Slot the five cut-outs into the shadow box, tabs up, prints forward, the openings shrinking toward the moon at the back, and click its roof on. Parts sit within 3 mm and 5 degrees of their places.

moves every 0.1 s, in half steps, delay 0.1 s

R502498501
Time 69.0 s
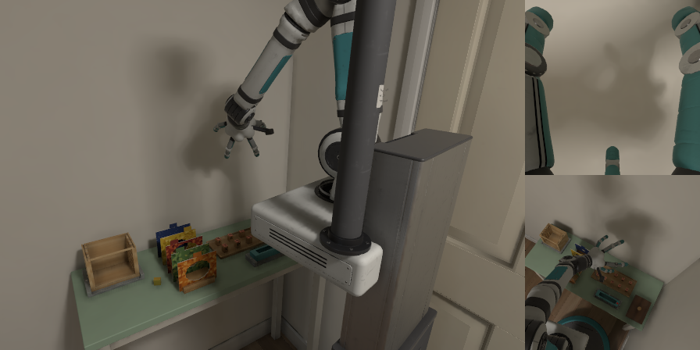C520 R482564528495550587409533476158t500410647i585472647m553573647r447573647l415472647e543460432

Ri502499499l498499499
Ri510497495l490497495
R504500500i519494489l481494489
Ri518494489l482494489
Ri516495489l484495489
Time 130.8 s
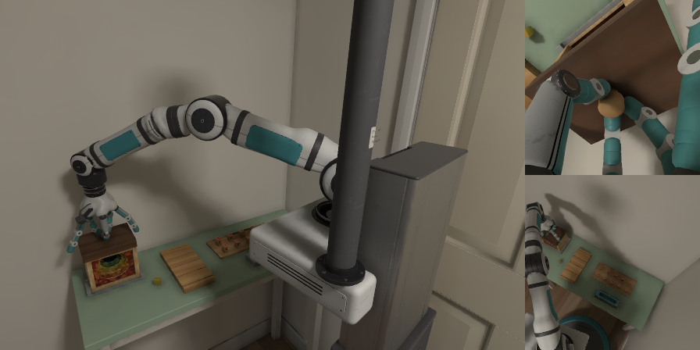C520 R377635472499599511441491580019t500482645i600467640m510514646r489515646l411471645e470534444

R506502502
R505498504
R504498506
R504498506
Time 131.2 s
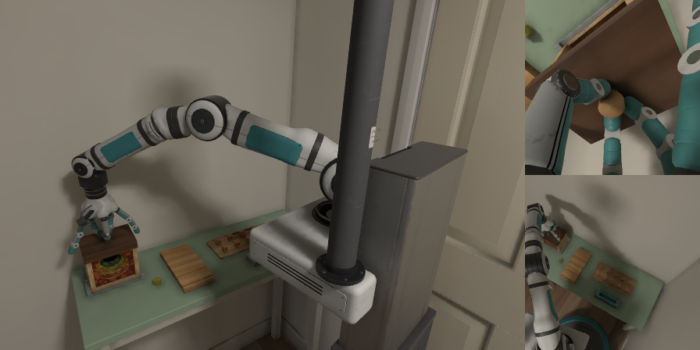C520 R377636473499599511441491580019t500482645i600467640m510514646r489515646l411471645e470534444

R503498503497500501500
R503500503494500499500
R503502503494500499500
R503504503493500501500
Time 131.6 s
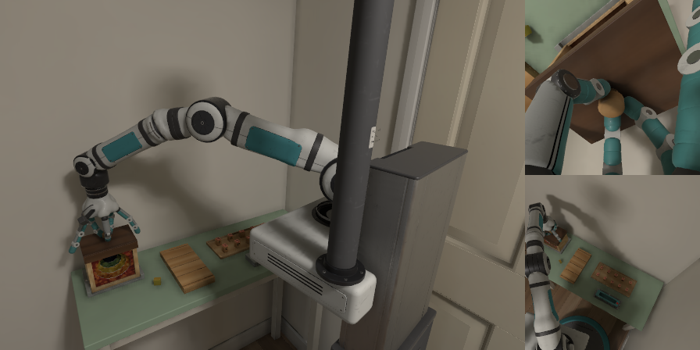C520 R377637474499600507441494581019t500482645i600467640m510514646r489515646l411471645e470536446

R504508502
R504512500
R503518497
R503524497
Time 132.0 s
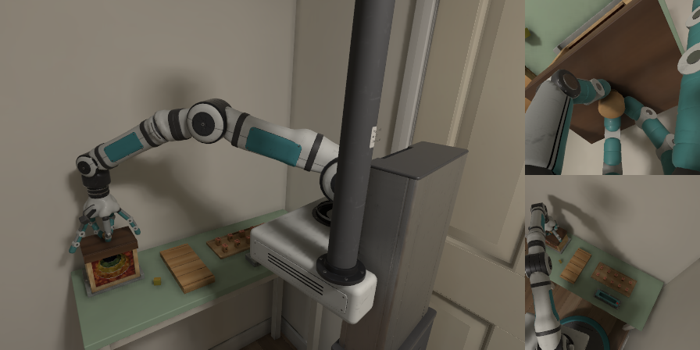C520 R377638474498600505441495581019t500483645i600467640m510514646r489515646l411471645e470537446

R504526500
R504528500t500528480m484477482r517476481
R504530500
hold
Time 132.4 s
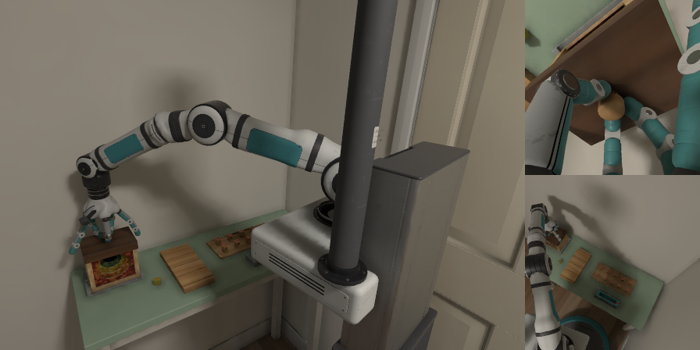C520 R377638474498600505441495581018t500483644i600467640m509514646r490515646l411471645e470538446

hold
R504514500t500515492m491488492r509487492
R504502500t500499500m500499500r500499500
R504500500m500501500r500501500
R504500500500500500500
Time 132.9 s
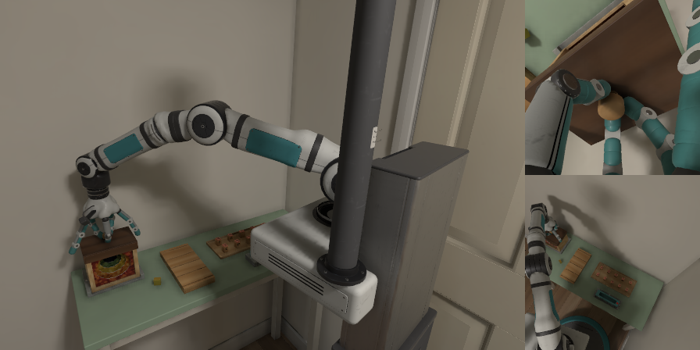C520 R377638474499600505441495581021t500482645i600467640m510514646r489516647l411471645e470537446

Rt500500499m500501500r500501500
Rt500499500i501500499m501501500r499501500l498500499
Rt500498500m502503500r498502500l497499499
Rt500498500r498503500
Ri503499498m502503500
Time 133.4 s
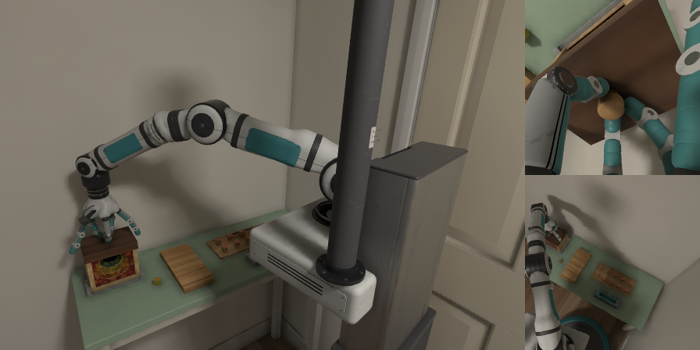C520 R377638474499600505441495581024t500480644i598468641m511516646r488517646l409470644e470537446

R504496500t500497501m502503500r498503500
R504482500t500491502i505498496m506507501r495507500l492497496
R504464500501500503500t500487502i505498496m506508501r494508500l486496491
R504448500503500512500t500487501i510497491m507509500r494508500l485495490
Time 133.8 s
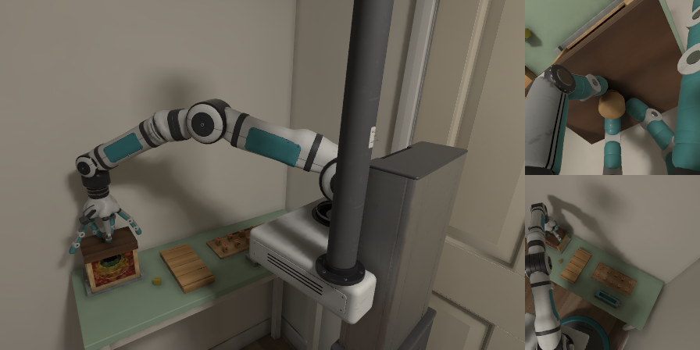C520 R377636474499600505441495581036t500475646i600467640m515521646r485522646l405469642e471534446

R507438499506500522500t500488500i511496491m507509500r494508500l488496491
R511436496509500530500t500489500m507510500r493509500l491497493
R513438495509500534500i507498494l494498495
R517440496508500536500m504505500
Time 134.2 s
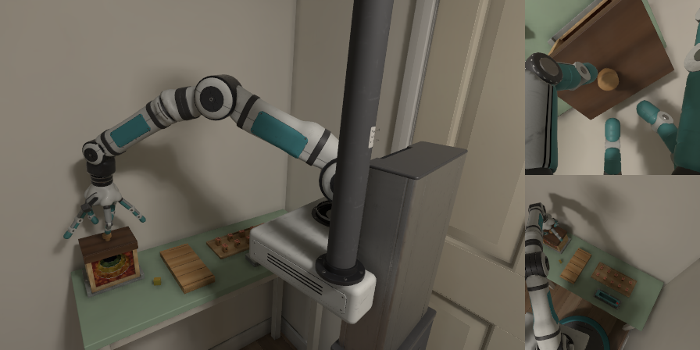C520 R378623473480597511443480580063t500459646i609464633m523531646r477531646l390464632e481514443

R520440498510500537500i503499497
R524442495511500535500m501501500
R525446493510500533500
R520456493508500527500
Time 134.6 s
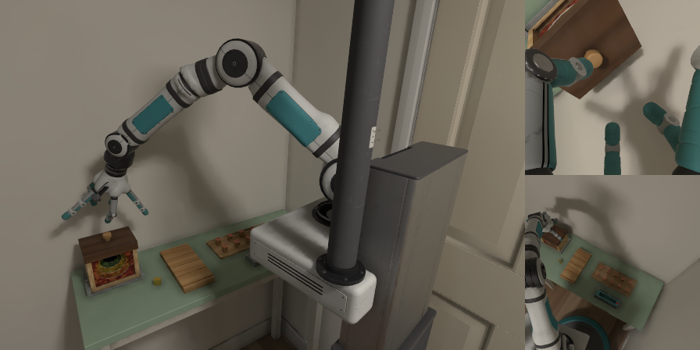C520 R381610473455587518452459578070t500457646i611464631m525535646r475534646l388463630e494498440

R515468496505500519500
R510482498502500512500
hold
hold
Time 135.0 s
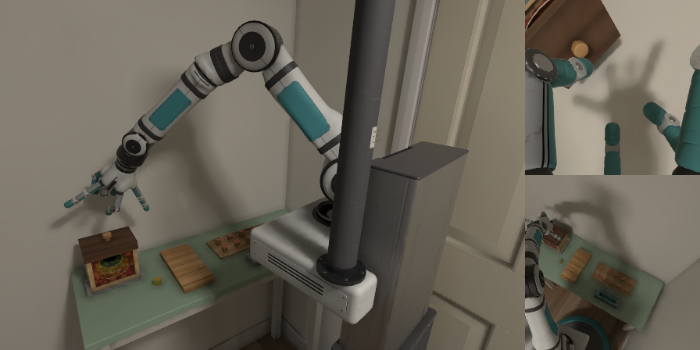C520 R383604472444580520458451576070t500457646i611464631m525535646r475534646l388463630e499494439

hold
hold
hold
hold
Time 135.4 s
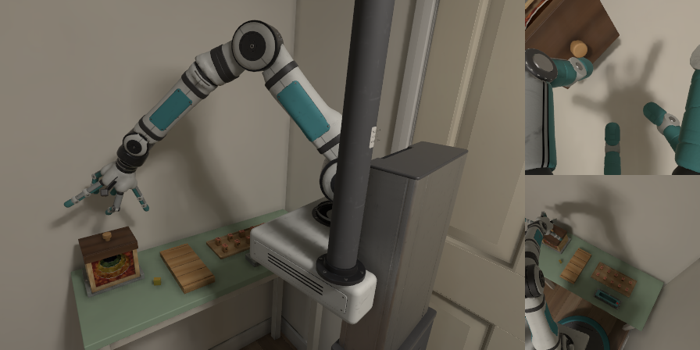C520 R383604472444580520458451576070t500457646i611464631m525535646r475534646l388463630e499494439

hold
hold
hold
